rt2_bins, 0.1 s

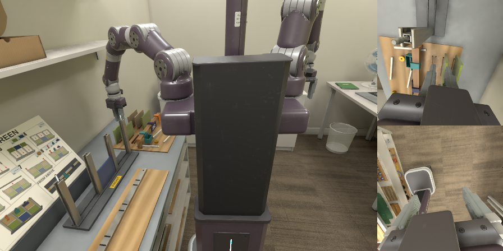R 297 -355 333, 0 0 -100, 0 -100 0, 94. L 363 561 200, -1 -1 -100, 19 98 -1, 20. Base. Camera -644 83 683, 88 8 -47, 6 -100 -5

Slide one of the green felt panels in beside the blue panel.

0 128 128 128 128 128 128 0 128 128 121 128 128 128 200 128 128 128
